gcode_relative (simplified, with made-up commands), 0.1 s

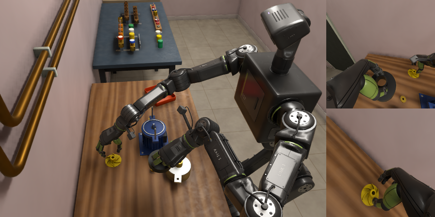R 674 -29 849, 0 1 -100, 98 18 0, 50, tips 15 15 124, 24 79 125, 6 79 125, -10 40 66, -22 39 60. L 471 139 1003, 28 -41 -87, -82 -57 0, 31, tips 15 -23 124, 23 -68 125, 6 -70 124, -10 -43 56, -22 -42 51. Base. Camera 552 734 1772, -11 -74 -66, -99 13 2

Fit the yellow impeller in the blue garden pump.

T1 G91 G1 X-0.1 Y-0.7 Z-7.4 A0.0 B0.0 C0.0 S42.8
T1 M100 (thumb) 0.0 6.8 -0.1
T1 M100 (index) -0.1 -5.2 0.0
T1 M100 (middle) 0.0 -5.2 0.0
T2 G91 G1 X0.0 Y0.0 Z0.0 A0.0 B0.0 C0.0 S15.7
